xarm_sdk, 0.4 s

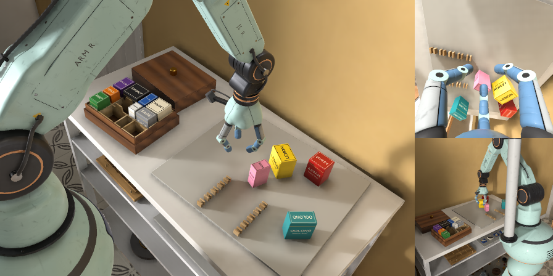R 489 -61 118, 1 1 -100, 98 -21 1, 45, tips 0 -31 146, 26 15 147, -26 15 147. Base. Camera -69 -485 824, 51 49 -71, 73 -68 5
arm.set_servo_cartesian([489.1, -60.6, 117.9, 179.4, -0.5, 77.9])
arm.set_gripper_position(267)
arm.move_thumb(0.0, -30.6, 146.3)
arm.move_index(26.2, 15.5, 146.6)
arm.move_middle(-26.0, 15.0, 146.5)
base.move(0.0, 0.0, 0.0)

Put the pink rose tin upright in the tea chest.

arm.set_servo_cartesian([500.3, -122.1, 109.7, 179.5, 0.1, 75.4])
arm.set_gripper_position(265)
arm.move_thumb(0.0, -30.7, 146.3)
arm.move_index(26.2, 15.6, 146.5)
arm.move_middle(-26.1, 14.9, 146.5)
base.move(0.0, -0.1, 0.0)
